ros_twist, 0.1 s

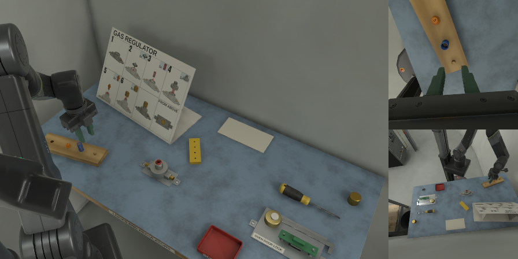R 470 -148 114, -1 -1 -100, 49 -87 1, 30. Base. Camera -413 -143 1010, 62 -29 -73, -42 -91 0

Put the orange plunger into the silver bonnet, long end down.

twist: {linear: {x: 0.160, y: 0.163, z: -0.047}, angular: {x: -0.02, y: -0.03, z: 0.75}}
gripper: {position: 0.030}
cmd_vel: {linear: {x: 0.000, y: 0.000}, angular: {z: 0.00}}
